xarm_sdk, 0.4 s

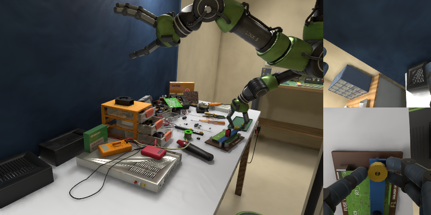R 301 -152 60, -1 -1 -100, -99 12 1, 25, tips 0 -22 145, 12 20 147, -12 21 146. L 561 443 495, 93 35 -9, 12 -54 -83, 126, tips 0 75 145, 12 -74 147, -12 -74 147. Base. Camera 170 945 475, 45 -84 -30, -87 -49 3
right.set_servo_cartesian([301.5, -152.2, 60.3, 179.3, -0.4, -97.1])
right.set_gripper_position(169)
right.move_thumb(0.0, -21.6, 145.3)
right.move_index(11.5, 20.3, 146.6)
right.move_middle(-11.5, 20.9, 146.5)
left.set_servo_cartesian([561.1, 443.4, 495.0, -96.0, -33.0, -66.1])
left.set_gripper_position(850)
left.move_thumb(0.0, 75.2, 145.4)
left.move_index(11.5, -74.1, 146.5)
left.move_middle(-11.5, -74.1, 146.5)
base.move(0.0, 0.0, 0.0)

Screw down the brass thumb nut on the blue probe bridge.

right.set_servo_cartesian([302.4, -152.0, 60.2, 179.9, 0.2, -93.5])
right.set_gripper_position(171)
right.move_thumb(0.0, -22.1, 145.2)
right.move_index(11.5, 20.2, 146.8)
right.move_middle(-11.5, 20.6, 146.2)
left.set_servo_cartesian([561.3, 443.4, 494.9, -96.0, -33.0, -66.1])
